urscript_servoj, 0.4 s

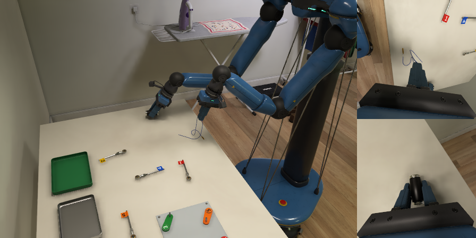R joints -1 28 76 -12 -70 -160, 724 -247 29, 56 -18 -81, -31 -95 0, 31. L joints -19 26 104 3 -110 -78, 581 29 130, 30 -16 -94, 94 -12 32, 0. Torso joints 612. Base. Camera 1126 1072 888, -32 -77 -55, -92 39 -1
servoj([-0.0164, 0.4841, 1.3258, -0.2013, -1.2170, -2.7991]) # right
rq_move(172) # right
servoj([-0.3334, 0.4506, 1.8162, 0.0600, -1.9200, -1.3570]) # left
rq_move(255) # left
set_torso([0.612])
set_base([0.000, 0.000, 0.0000])

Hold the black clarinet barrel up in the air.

servoj([-0.0488, 0.3496, 1.5712, -0.2344, -1.1137, -2.7672]) # right
rq_move(254) # right
servoj([-0.2918, 0.3900, 1.9793, 0.1152, -1.9030, -1.4325]) # left
